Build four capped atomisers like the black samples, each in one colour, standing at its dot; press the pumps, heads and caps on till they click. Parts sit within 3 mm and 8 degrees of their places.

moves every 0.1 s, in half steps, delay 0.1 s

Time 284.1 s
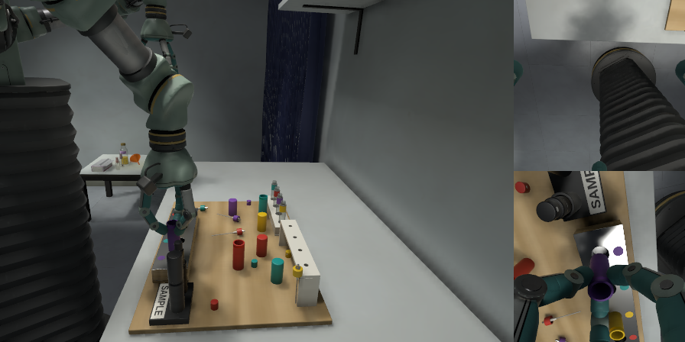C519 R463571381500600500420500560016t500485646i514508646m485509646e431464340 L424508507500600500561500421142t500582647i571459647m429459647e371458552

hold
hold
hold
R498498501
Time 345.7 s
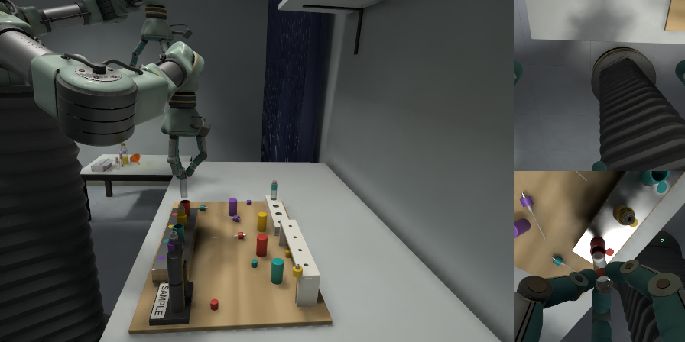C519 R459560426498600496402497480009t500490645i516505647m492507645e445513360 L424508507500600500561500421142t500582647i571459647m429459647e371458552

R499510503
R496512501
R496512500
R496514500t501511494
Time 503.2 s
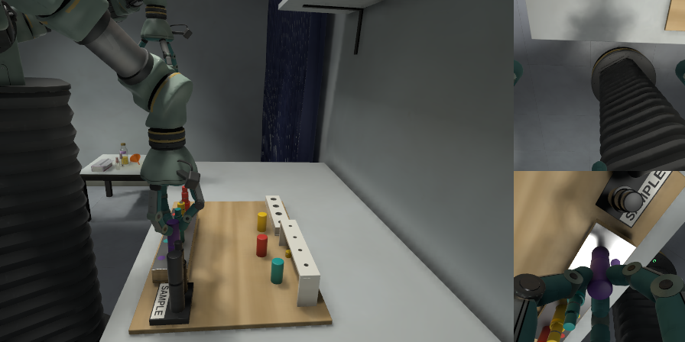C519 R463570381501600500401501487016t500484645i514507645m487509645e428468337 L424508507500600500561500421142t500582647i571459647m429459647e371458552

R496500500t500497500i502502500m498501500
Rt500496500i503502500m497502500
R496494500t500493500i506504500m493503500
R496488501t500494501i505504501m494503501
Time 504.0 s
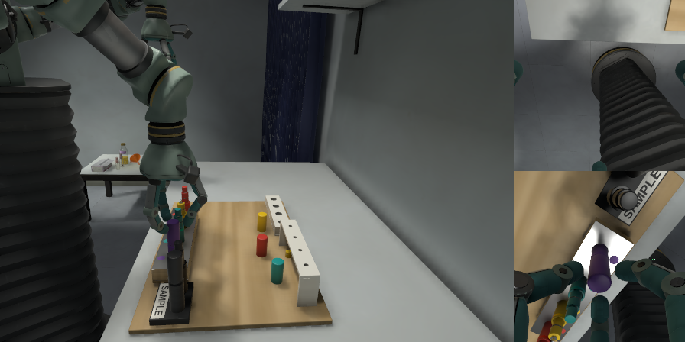C519 R463566381501600500401501488035t500475646i522513647m478513646e427465337 L424508507500600500561500421142t500582647i571459647m429459647e370458552

R579486489510558470500
R595508485515568466500
R599526486519572465500
R603534484522574464500
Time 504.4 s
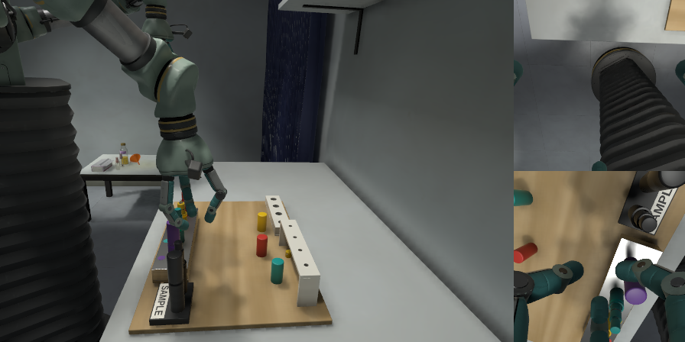C519 R476565379516599502403515517035t500475646i522513647m478513646e427464336 L424508507500600500561500421142t500582647i571459647m429459647e371458552

R604538486525574465500
R604540486530572465500
R602544487532570466500
R598546486535566467500
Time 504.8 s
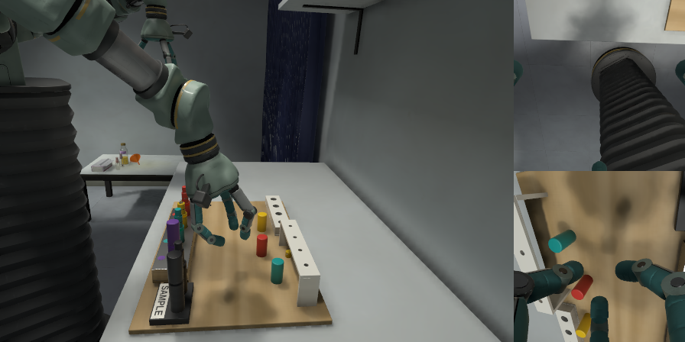C519 R493571377535594505421526555035t500475646i522513647m478513646e428473336 L424508507500600500561500421142t500582647i571459647m429459647e370458552

R577546490530552473500
R557542491522538479500
R530530495512522487500
R512516498506512493500
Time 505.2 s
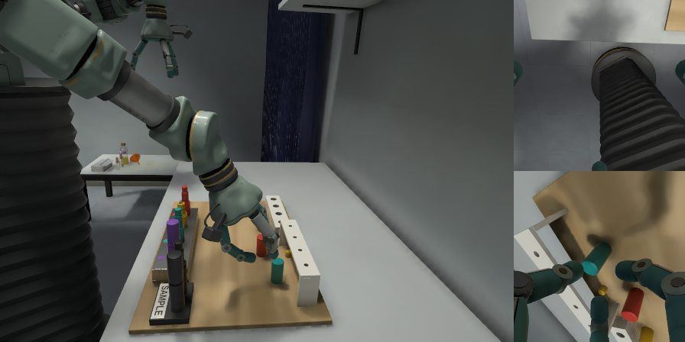C519 R506578375549587507443526578035t500475646i522513647m478513646e430483337 L424508507500600500561500421142t500582647i571459647m429459647e370458552

hold
hold
hold
hold
R503500501
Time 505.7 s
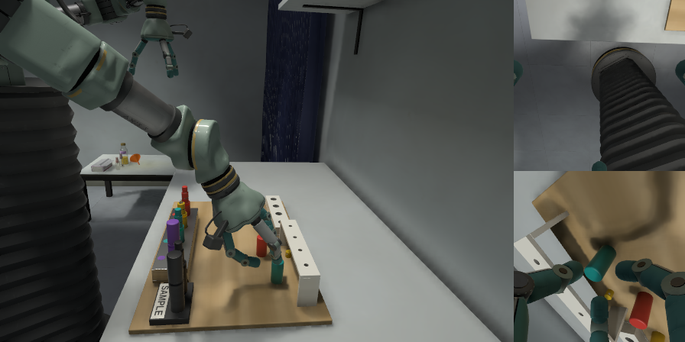C519 R507580375551586507446525580035t500475646i522513647m478513646e431486337 L424508507500600500561500421142t500582647i571459647m429459647e370458552

R508504503
R515516505
R519524505
R517526506
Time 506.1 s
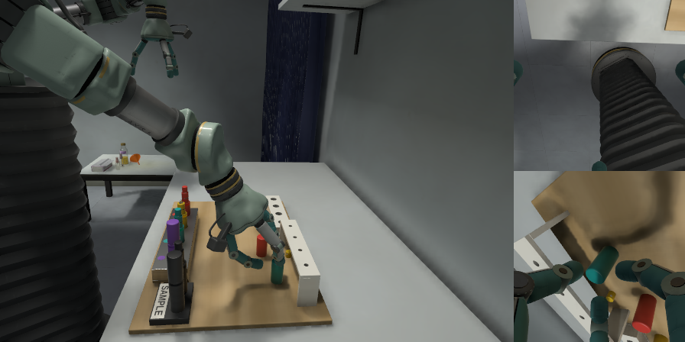C519 R509581375551586507446525580035t500475646i522513647m478513646e431488337 L424508507500600500561500421142t500582647i571459647m429459647e370458552

R514522503
hold
R503504501
hold
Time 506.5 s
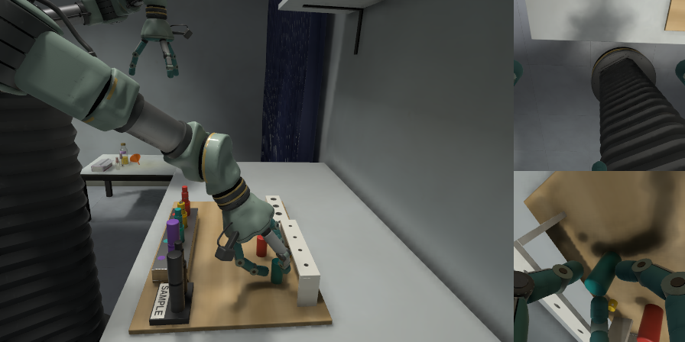C519 R511585375551586507446525580035t500475646i522513647m478513646e432494339 L424508507500600500561500421142t500582647i571459647m429459647e370458552

hold
hold
Rt500505500i496497500m504498500
hold
Rt500505500i496497500m504498500
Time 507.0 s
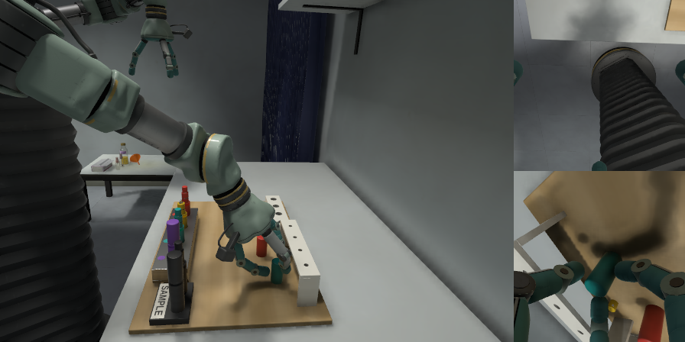C519 R511585376551586507446525580031t500477646i520512647m479512646e432495339 L424508507500600500561500421142t500582647i571459647m429459647e370458552

Rt500505500i495497500m504497500
Rt500505500i495498500m504497500
Rt500505500i495497500m504497500
Rt500503499i496497498m504498498
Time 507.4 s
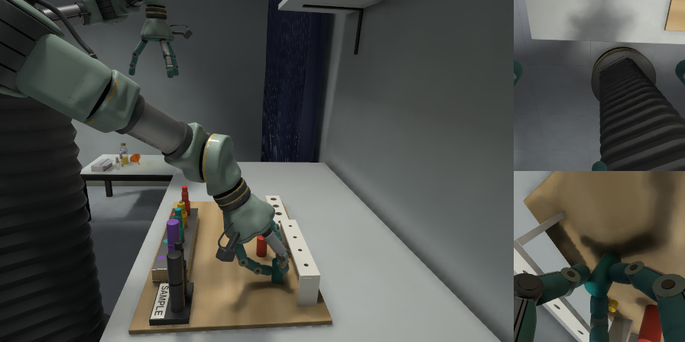C519 R511585376551586507446525580022t500482647i517510647m483510647e432495339 L424508507500600500561500421142t500582647i571459647m429459647e370458552

Rt500509495i488493493m511494493
Rt500514492i481489488m518490489
Ri483490490m516490491
R491488499t500510495i487492492m512492494
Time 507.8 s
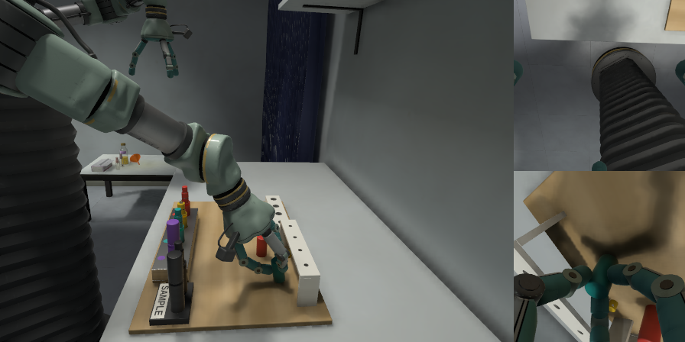C519 R511585376551586507446525580018t500484646i515508646m485509645e432495339 L424508507500600500561500421142t500582647i571459647m429459647e370458552

R484476498t500509496
R465458503
R439438513499498503500
R412426527498498507500
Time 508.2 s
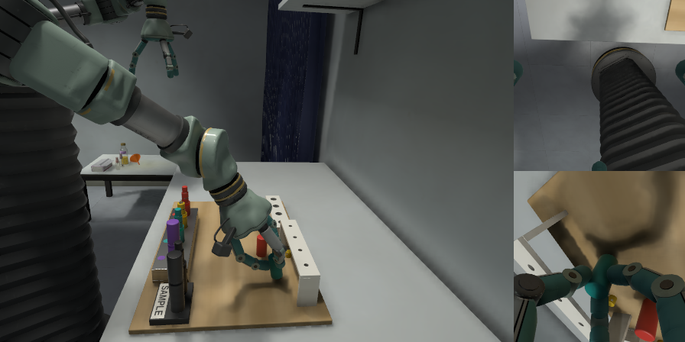C519 R509582376551586507446525580018t500483646i515508646m485509645e432492338 L424508507500600500561500421142t500582647i571459647m429459647e370458552

R392422537498496511500
R380426546499496513500t500511495i486492492m513492493
R376428550498494516500t500512494i484491491m515490492
R374430552498494516500t500514493i482490489m517489490
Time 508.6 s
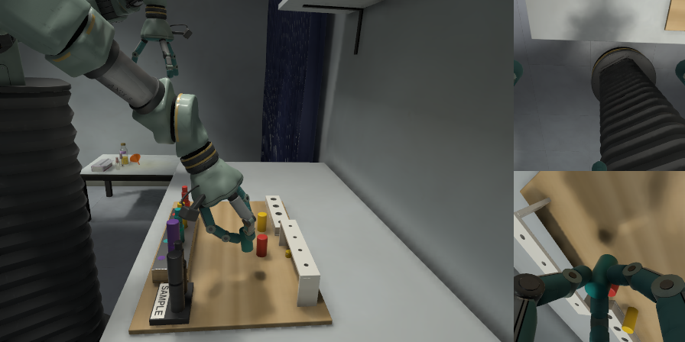C519 R494571381546588507444523579018t500484646i515508646m485509645e429477336 L424508507500600500561500421142t500582647i571459647m429459647e370458552

R374430552498494516500i481489489m518489490
R374432552498494516500e480444497
R376436552498494516500t500514493i482489489
R389450547499496513500
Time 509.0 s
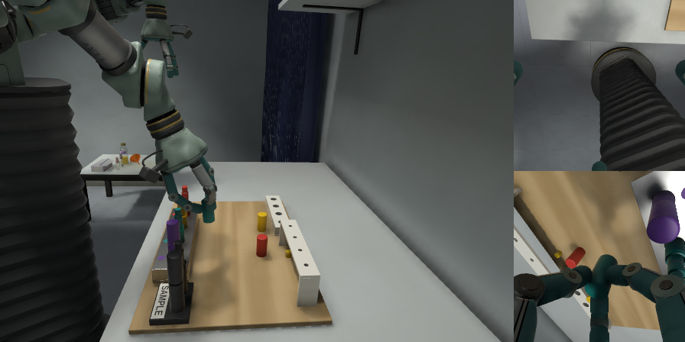C519 R475561389539592507439520577018t500484646i514508646m485509645e426465335 L424508507500600500561500421142t500582647i571459647m429459647e371458552

R413470535498496511500
R441488525
Rt500510495i488492493m511492494
hold
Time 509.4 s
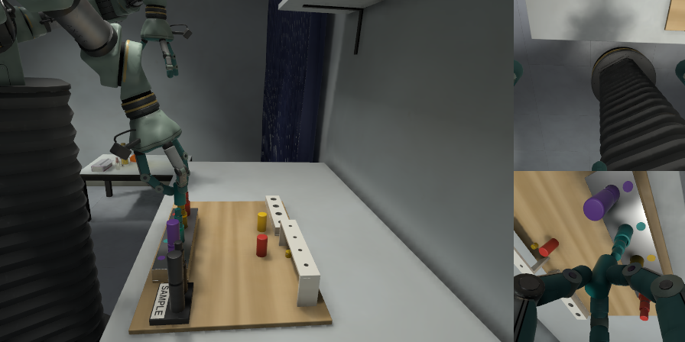C519 R462556395533594507437517576018t500484646i514508646m485509645e424461336 L424508507500600500561500421142t500582647i571459647m429459647e371458552

hold
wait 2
R496498500
R496504500
R496508500498500501500
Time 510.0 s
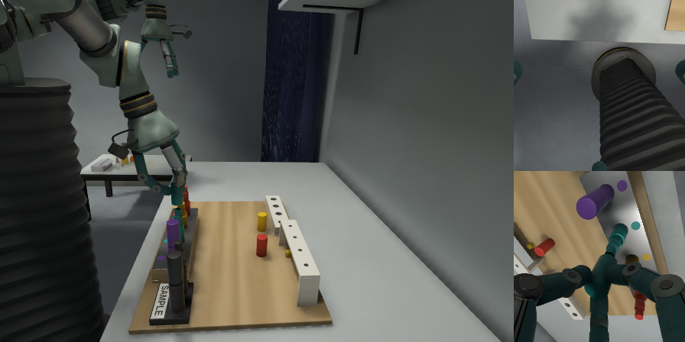C519 R461556396533594507437517576018t500483646i515508646m485509645e425461336 L424508507500600500561500421142t500582647i571459647m429459647e371458552

R496512500
R496514501
R496514500
R496514500
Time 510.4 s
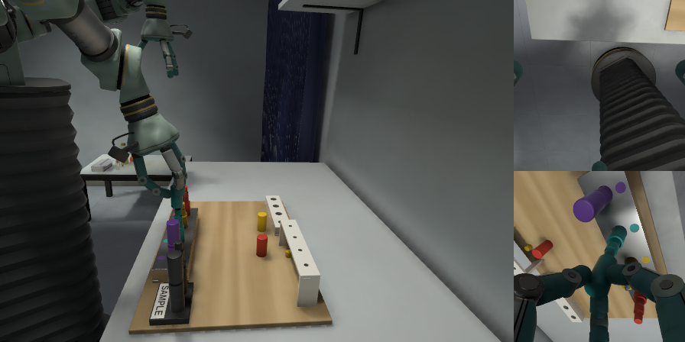C519 R461558396532594506437517576018t500483646i515508646m485509645e426463336 L424508507500600500561500421142t500582647i571459647m429459647e371458552

R496512500
R496512500
R496514501
R498514501
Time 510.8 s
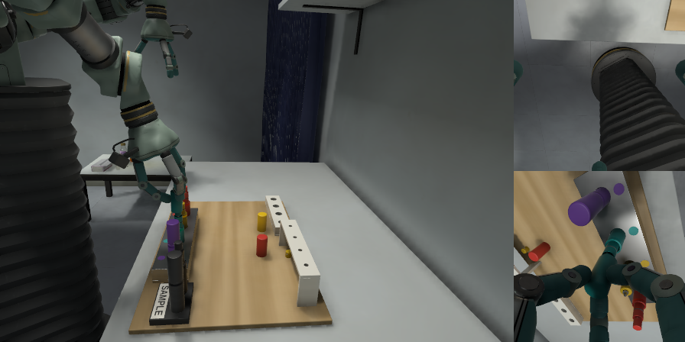C519 R461561396532594506437517576018t500483646i515508646m485509645e426465336 L424508507500600500561500421142t500582647i571459647m429459647e371458552

R498514501
R497514499
R496514500
R496514500
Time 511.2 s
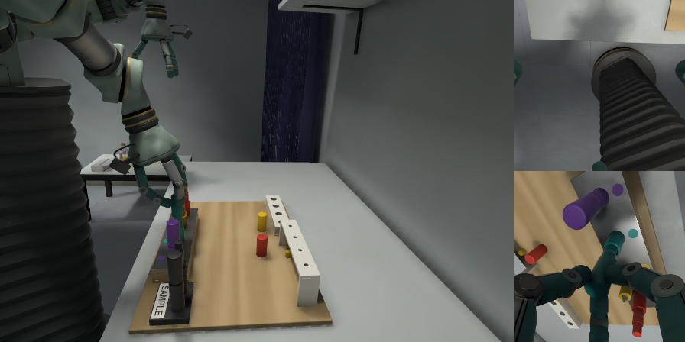C519 R461563396532594506437517575018t500483646i515508646m485509645e427468336 L424508507500600500561500421142t500582647i571459647m429459647e371458552

R496512500
R496512501
R498512501
R498514501
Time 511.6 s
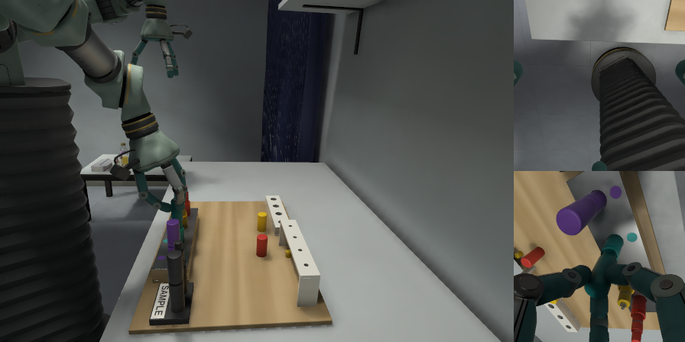C519 R461566396532594506437517575018t500483646i515508646m485509645e428470336 L424508507500600500561500421142t500582647i571459647m429459647e371458552

R497514499
R496512500
hold
hold
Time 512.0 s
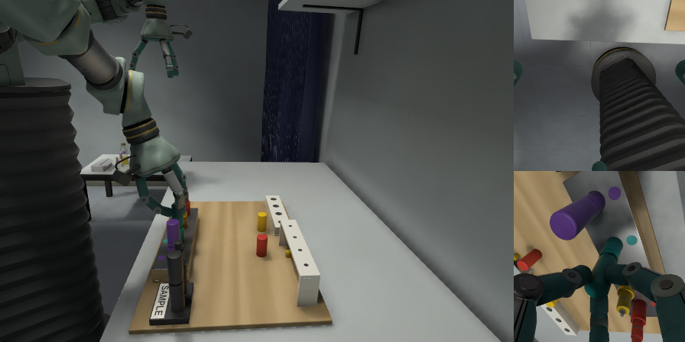C519 R461568396532594506437517575018t500483646i515508646m485509645e428472336 L424508507500600500561500421142t500582647i571459647m429459647e371458552

hold
hold
hold
Rt500507497i492495496m507495497
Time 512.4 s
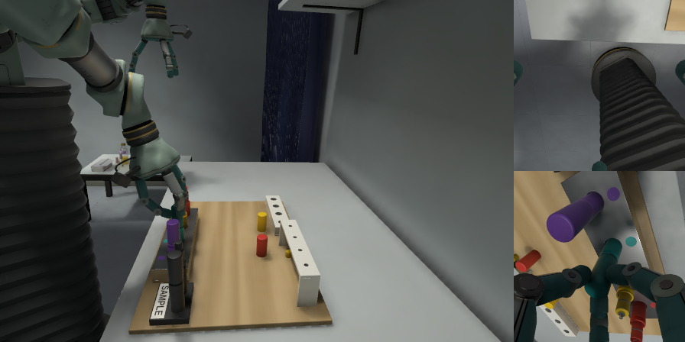C519 R461569396532594506437517576018t500483646i515508646m485509645e428473336 L424508507500600500561500421142t500582647i571459647m429459647e371458552

Rt500501500i499499500m501499500
R498494501t500499500i501501500m499501500
Rt500498500i502501500m498501500
Rt500497499i502501499m498501499
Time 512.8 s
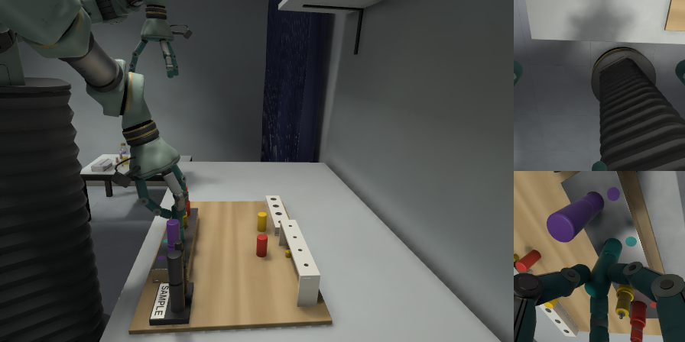C519 R461569396532594506437517576022t500482646i516509647m483510646e428473336 L424508507500600500561500421142t500582647i571459647m429459647e371458552

R497492499
R496482500t500498500i503501500
R496470500t500498501i502502501m499501501
R498458501498500507500m499501501
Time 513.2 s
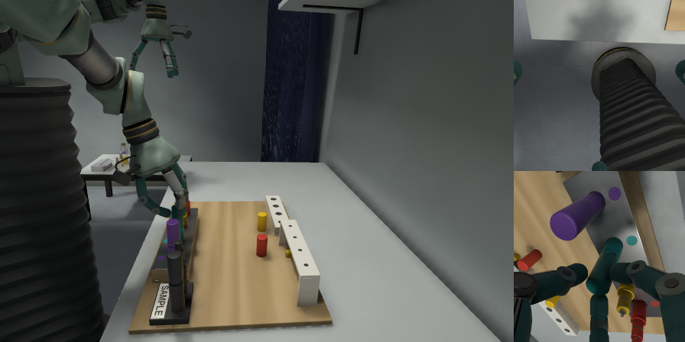C519 R461568395532594506437517575026t500479646i518510646m482510645e428472336 L424508507500600500561500421142t500582647i571459647m429459647e371458552

R500454500498500516500i501501500m499501501
R503464501495500527500
R503480501494500534500
R503492503493500539500
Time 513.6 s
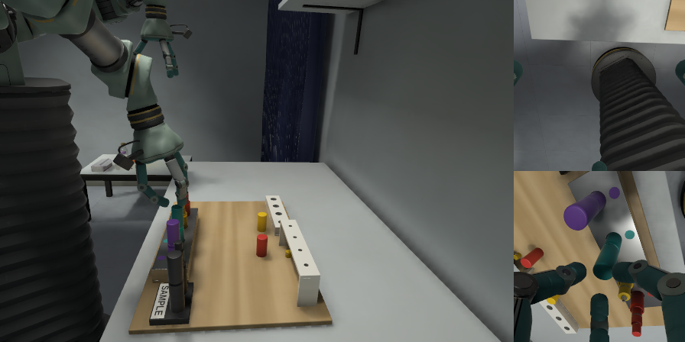C519 R461562395524597504436513575029t500478647i519511646m481511646e427467336 L424508507500600500561500421142t500582647i571459647m429459647e371458552

R501498504493500539500
R500500504496500534500
R497500503497500525500
R496498501498500516500
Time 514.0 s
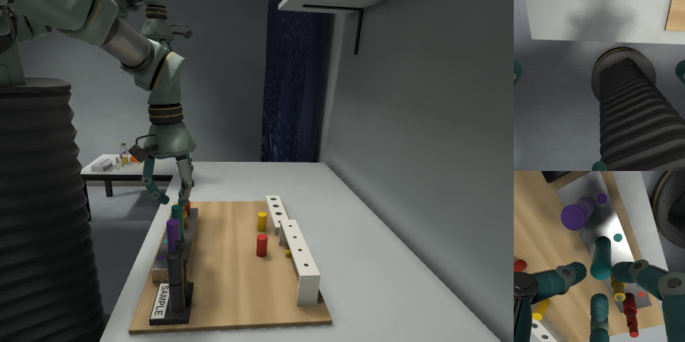C519 R462562396505600501434502575029t500478647i520511646m481511646e430473337 L424508507500600500561500421142t500582647i571459647m429459647e371458552

hold
hold
hold
hold
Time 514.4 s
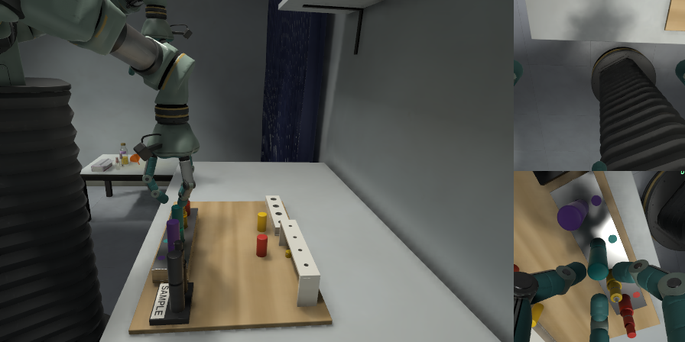C519 R461562396500600501434499575029t500478647i520511646m481511646e431477337 L424508507500600500561500421142t500582647i571459647m429459647e370458552

hold
Rt500505500i496498500m504498500
hold
Rt500505500i496498500m504498500
Rt500505500i496498500m504497500
Rt500505500i496498500m504498500
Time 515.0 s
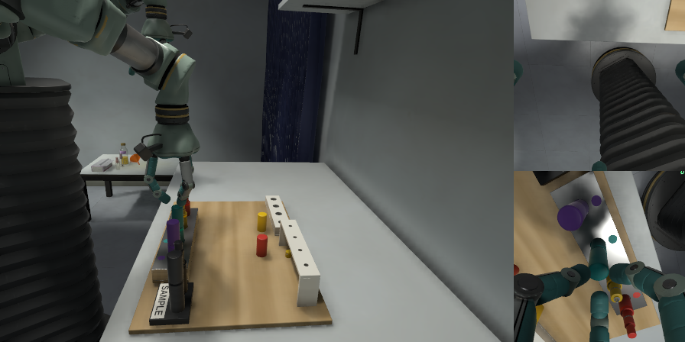C519 R461562396500600501434499575021t500482647i516509646m484510646e431477337 L424508507500600500561500421142t500582647i571459647m429459647e371458552

Rt500505500i496498500m504497500
Rt500505500i496497500m504498500
Ri496497500m504497500
Rt500503498i497498498m504498498
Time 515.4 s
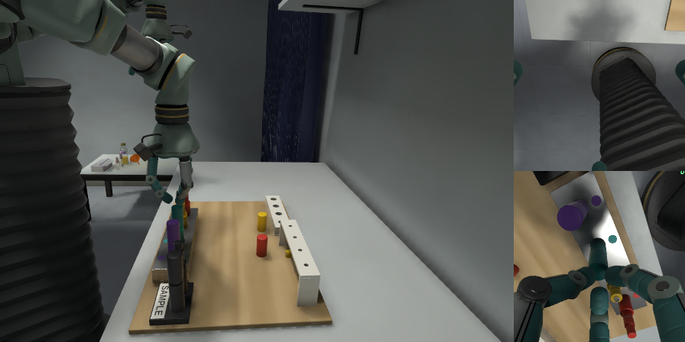C519 R461562396500600501434499575010t500488647i512507647m488507647e431477337 L424508507500600500561500421142t500582647i571459647m429459647e371458552

Rt500510495i488493493m512493493
R497500499t500503499i496498498m503498498
R497502499t500507497i491495495m508495495
R496508500t500501500i499499500m501499500
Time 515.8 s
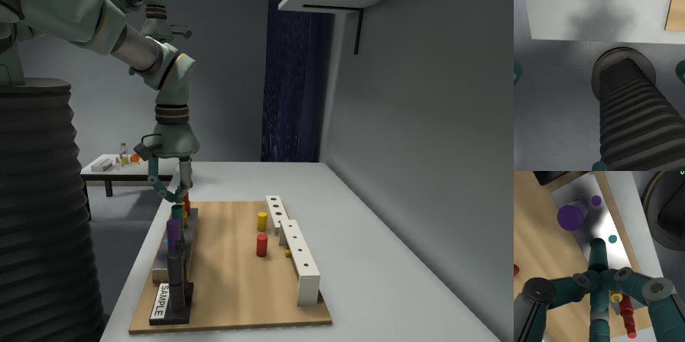C519 R461562396500600501434499575000t500493645i507504645m493504645e431477337 L424508507500600500561500421142t500582647i571459647m429459647e371458552

R496510500
R496512500
R496512500t500498501i501501501m499500501
R496512500
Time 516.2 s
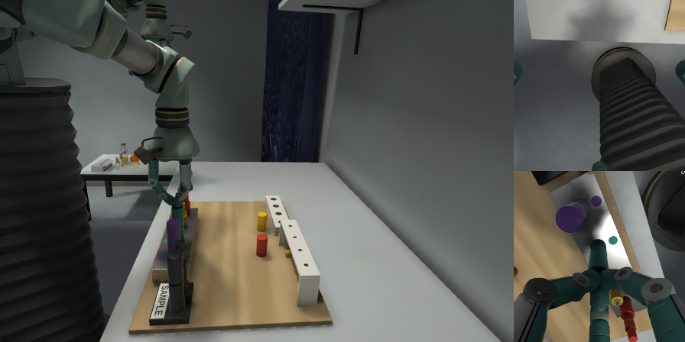C519 R461564396500600500434499575000t500492646i507504645m493504645e431478338 L424508507500600500561500421142t500582647i571459647m429459647e371458552

R496512500
R496516500t500498501
R495522498t500497501i501500501m499500501
R497522497
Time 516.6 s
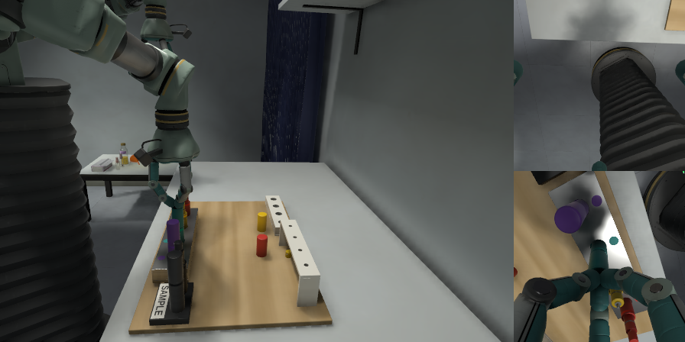C519 R461565396500600500434500575001t500492646i508505646m492505646e431479338 L424508507500600500561500421142t500582647i571459647m429459647e371458552

R497522497t500497502i501500502
R497518497t500500501i499499499m502499499
R497514497t500504498i494497497m506497497
R497510497t500507496i490494494m510494494
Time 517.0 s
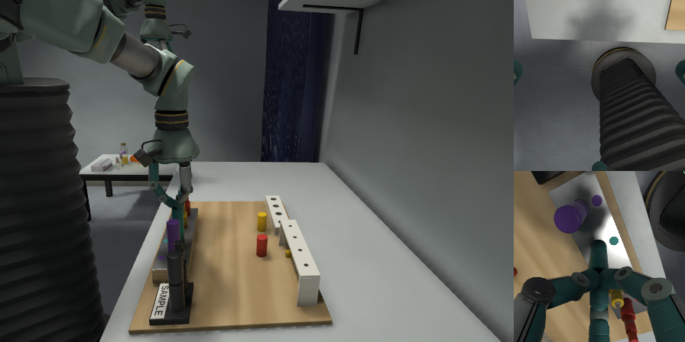C519 R461565396501600500434500575001t500492646i508504646m492504646e431480338 L424508507500600500561500421142t500582647i571459647m429459647e371458552

R496504500
R494498500t500508496i489493493m511493493
R494496500t500509496i487492492m513492492
Rt500510495
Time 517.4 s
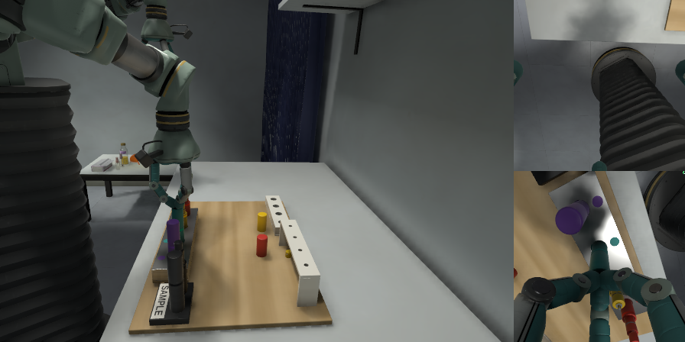C519 R462565396500600500434500575000t500493644i506504644m494504645e431480338 L424508507500600500561500421142t500582647i571459647m429459647e371458552

Rt500509495
R496496500t500497502i502501502m498501502
R496496500
Rm498501501
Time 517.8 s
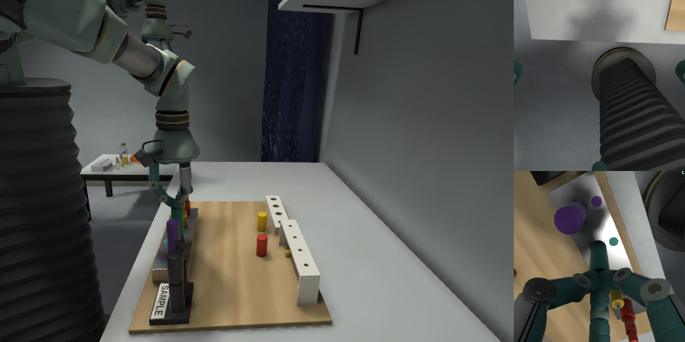C519 R461565396500600500434500575000t500493645i507504645m494504645e431479338 L424508507500600500561500421142t500582647i571459647m429459647e371458552

hold
R497498499
hold
Rt500497500i502502500m498501500
R497494499t500487500i511506500m491505500
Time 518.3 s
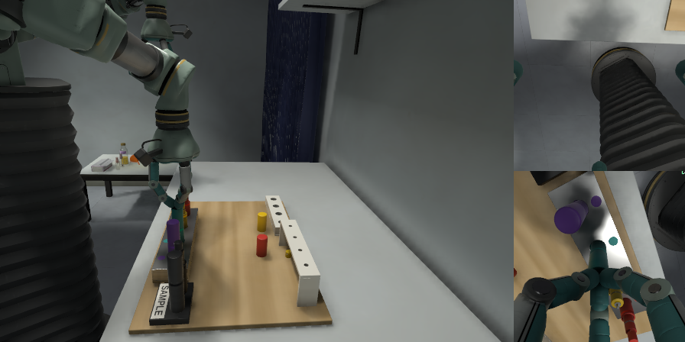C519 R461565396500600501434499575002t500491646i508504646m492505646e431479338 L424508507500600500561500421142t500582647i571459647m429459647e371458552

R496488500t500479500i518511500m486508500
R498478501t500480500i513508501
R502466499t500493500i507504500
R530470499500504500500t500502500i501500500
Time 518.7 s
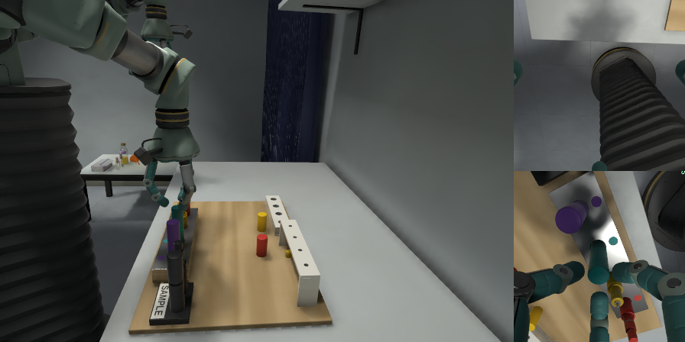C519 R461564396500600500434499575033t500472646i521512646m481511646e431478338 L424508507500600500561500421142t500582647i571459647m429459647e371458552

R566486500500506500500
R601512500500510500500
R620536501500512500500
R626552499499512498500
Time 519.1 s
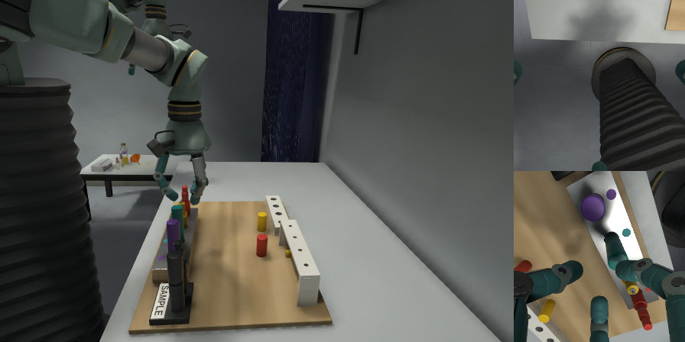C519 R469561396500600501436500577035t500474646i522513646m478513646e432485338 L424508507500600500561500421142t500582647i571459647m429459647e370458552

R627560501499512498500
R625562503497510499500
R622560505497510499500
R603550506497508499500
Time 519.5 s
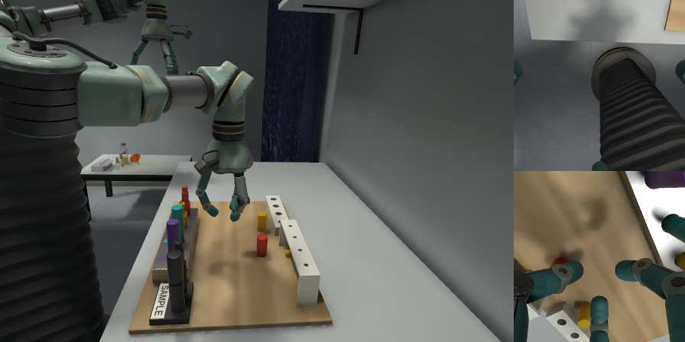C519 R489570395500600501441499581035t500474646i522513646m478513646e437509348 L424508507500600500561500421142t500582647i571459647m429459647e371458552

R579538504
R548524503499504498500
hold
R508502499
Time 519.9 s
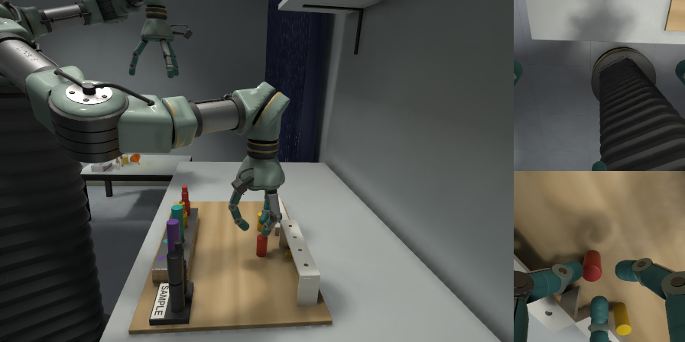C519 R504577396499600500444499583035t500474646i522513646m478513646e442519361 L424508507500600500561500421142t500582647i571459647m429459647e370458552

hold
hold
hold
hold
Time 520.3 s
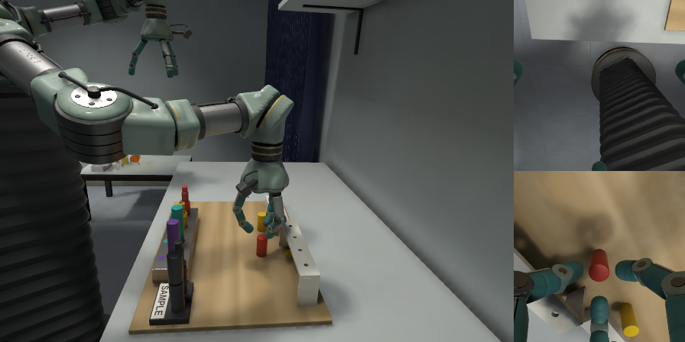C519 R505578396500600500445499583035t500474646i522513646m478513646e443520362 L424508507500600500561500421142t500582647i571459647m429459647e370458552

hold
R496502501499502498500
R497510503
R497524503
R499534503
R499534503
